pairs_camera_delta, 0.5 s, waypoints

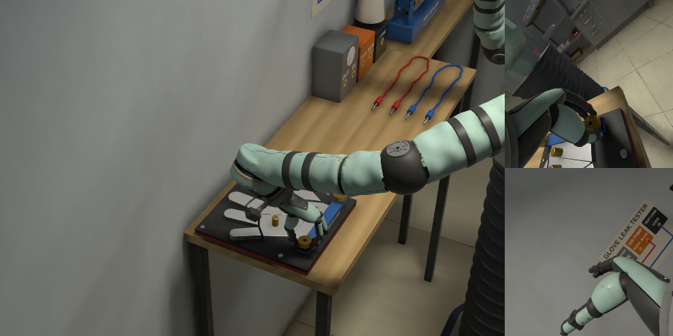R 304 -482 1646, -90 13 -42, -42 -50 76, 81, tips 13 -10 103, 18 89 104, 3 89 105. L 103 146 1540, 2 79 61, -100 -2 5, 20, tips 12 -23 104, 20 -55 105, 5 -57 105. Base. Camera 1096, -2 -80 -60

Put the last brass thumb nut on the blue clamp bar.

R: position x=+0 y=+0 z=+0 | L: position x=-1 y=-1 z=+2 rotation rx=+0.6 ry=+53.0 rz=+40.2 grip=-14 thumb thumb_x=-1 thumb_y=-13 thumb_z=-4 index index_x=-1 index_y=+6 index_z=-2 middle middle_x=+0 middle_y=+7 middle_z=-2 | base forward=+0 left=+0 turn_left=+0.0
